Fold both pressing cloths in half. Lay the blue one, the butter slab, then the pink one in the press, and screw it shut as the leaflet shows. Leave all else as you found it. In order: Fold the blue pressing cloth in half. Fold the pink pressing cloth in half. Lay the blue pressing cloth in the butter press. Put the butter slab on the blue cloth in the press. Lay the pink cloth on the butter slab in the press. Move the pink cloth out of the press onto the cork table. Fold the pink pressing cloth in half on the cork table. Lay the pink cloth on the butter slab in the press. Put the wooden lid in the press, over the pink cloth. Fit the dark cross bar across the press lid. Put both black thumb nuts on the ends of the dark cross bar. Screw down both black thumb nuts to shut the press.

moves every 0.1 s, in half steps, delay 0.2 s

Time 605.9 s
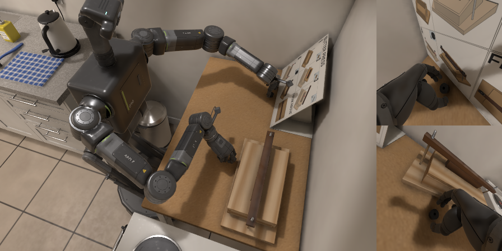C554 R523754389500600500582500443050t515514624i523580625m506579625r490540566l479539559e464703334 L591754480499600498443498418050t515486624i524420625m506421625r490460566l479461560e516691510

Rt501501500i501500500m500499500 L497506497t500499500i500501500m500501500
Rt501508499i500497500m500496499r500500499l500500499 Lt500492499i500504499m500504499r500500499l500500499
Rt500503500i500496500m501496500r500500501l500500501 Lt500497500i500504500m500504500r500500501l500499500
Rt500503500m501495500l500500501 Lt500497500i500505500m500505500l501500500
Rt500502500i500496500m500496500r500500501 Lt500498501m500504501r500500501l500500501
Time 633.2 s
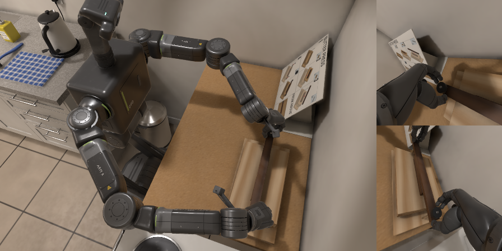C554 R540725314499600500584500554037t515520624i524573625m506573625r490540566l479539560e446682310 L571725398500600500415500448037t515479624i524427625m507427625r490459566l479461559e519673459

R497496503500456500500t501507498i499498499m500498498r500500498l500500498 L494498503501456501500t502490497i499502498m499503498r500500498l500499498
R494498503499484499500t501516495i498495498m500495497r500500497 L494498503501484501500t503482494i498506497m499507496r500500497l501500497
R496496501497518500500t501519494i499492497m500493497l501500497 L496498504500520500500t503482495i498508498m499509497
R497496503499548501500t500515496i499493498m500493498r500500497e444508454 L497498506500548500500t502483495i498511498m500511497r500500497l501500497e535492570
R497496503500564500500t499512497r500500497l501500498 L497496506500566500500r500500497
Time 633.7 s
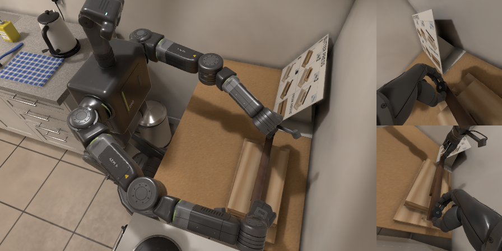C554 R540725314500600501555499584025t516527624i523568625m506567624r490540564l479539558e459680320 L571725398500600501446500416024t515472623i524432625m506432625r490459564l479461558e510675441

R497496503500570500500t500514496i499492498m500492498l500500498 L496496504500574500500t499483495m500509497l500500498
R497496503500578500500t500513497i499493499r500500497l500500498 L497498503499582501500i499510497r500500497l500500498
R497496503499586499500t501514496l500500498 L497498503499588501500t497483495l500500498
R497496503499588499500t501512497i499494499m499493498r500501497l500501498 L497498503499592501500e520494589
R497496503501588499500t501513496r500501497l500501498 L497498503499594501500r499499498l500499498
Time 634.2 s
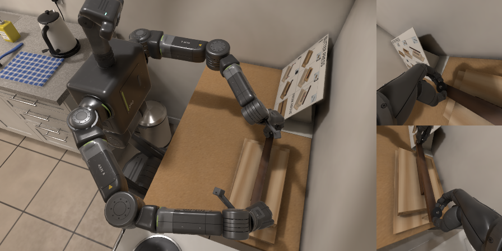C554 R540725314499600500589501545024t515528624i524567625m507567625r490540561l479540555e443681309 L571725399500600501410501457023t518471624i523433625m506433625r491460560l479461554e520673462

R500496503501590499500t501516495i499492498m499491497l500501498 L497498503500594503500
R500496503500596500500t502519494i499491497m500490496r500501498l500501498 L497498503500598503500
R500496503500598500500 L497498503499602501500t498483495r500499499l500499499e501504559
R499496501500596500500t502520494i499490498m500489497r500501499l500501499 L497498503497598500500
R499494501500588500500r500502499 L499498501497590500500
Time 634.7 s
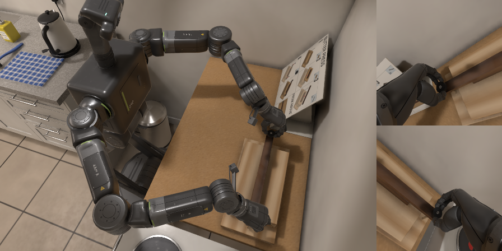C554 R540725314500600500595500469024t515528624i524567625m506567625r490541557l478541552e439678306 L571725399500600502406499535023t516471624i524433625m506433625r490459557l479460552e523673483

R500496500500584500500 L499498501499586501500m500511496r500499499l500499500
R500496500500582500500 L499496501500586500500
R499496501500582500500 L499498501500584500500
R497496500500580500500e566496553 L499498501499582501500
R497496500500570500500 L499496501499574501500
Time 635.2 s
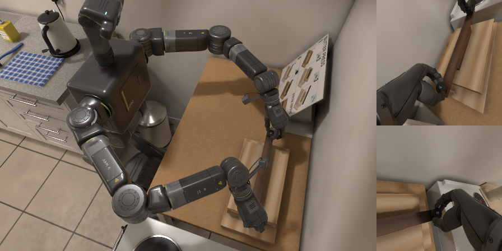C554 R540725314500600500547500412023t514527624i525565625m506566625r490543556l478542551e451678314 L571725399500600501460499592023t514471624i524433625m506432625r490458556l478458551e522677488

R497496500499562501500 L499496501500566500500
R497496500500560500500t503522493i498492497 L499496501501562499500
R497496500500548500500t502512497i499496499m500495498 L497496500501550499500t500490497i499505499m500505498
R497496500500528500500t500501500i500499500m500499500 L496496501500530500500t500499500i500501500m500501500
R497496500500500500500t500499500i500501500m500501500 L496496501501502499500t500501500i500499500m500499500
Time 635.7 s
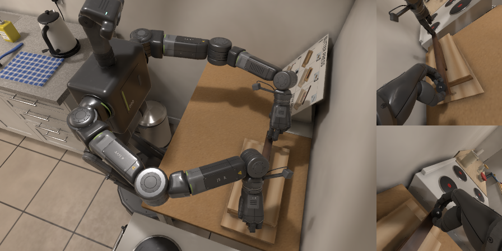C554 R540725314500600500488500401023t514527624i524565625m506566625r490543556l478542551e465678326 L571725399500600501521499598023t514472624i524434625m506433625r490458556l478458551e521680472

R497496500500470500500t500499500i500502500m500502500 L497498503500470497500t500501500i500498500m500498500e514506555
R497498503500450500500t500499500i500503500m500502500 L497498503500448497500t499501500i500497500m500497500
R497498503500444500500t500499500i500503500m500503500e463496458 L496498504500440500500t500501500i500497500m500497500
R497498503500438500500t500495500i500506500m500506500r500499502l500499501 L496498501500436500500t500505500i500495500m500495500r500502502l500501501
R497498500500428500500t500494500r500498506l501498505 L497498500499428499500t501505500r500502506l500500503
